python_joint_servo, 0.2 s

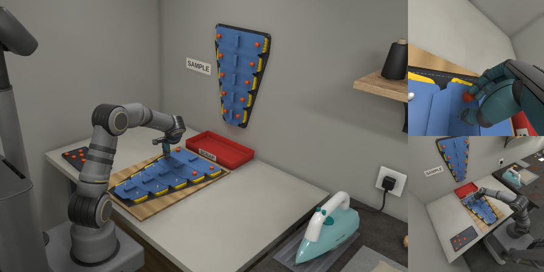R joints -29 25 -21 96 55 46 -83, 516 184 45, 2 2 -100, 51 86 3, 24, tips 13 20 105, 18 57 105, 4 56 104. Torso joints 483. Base. Camera -379 -830 809, 66 60 -44, 69 -73 4
arm.servo_j([-0.498, 0.429, -0.370, 1.679, 0.957, 0.808, -1.446])
arm.gripper.move(0.024)
arm.move_thumb(0.013, 0.020, 0.105)
arm.move_index(0.018, 0.057, 0.105)
arm.move_middle(0.004, 0.056, 0.104)
torso.move(0.483)
base.move(0.000, 0.000, 0.000)

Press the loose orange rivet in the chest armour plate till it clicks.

arm.servo_j([-0.496, 0.379, -0.322, 1.701, 0.853, 0.775, -1.314])
arm.gripper.move(0.039)
arm.move_thumb(0.013, 0.017, 0.105)
arm.move_index(0.019, 0.069, 0.107)
arm.move_middle(0.003, 0.069, 0.107)
torso.move(0.482)
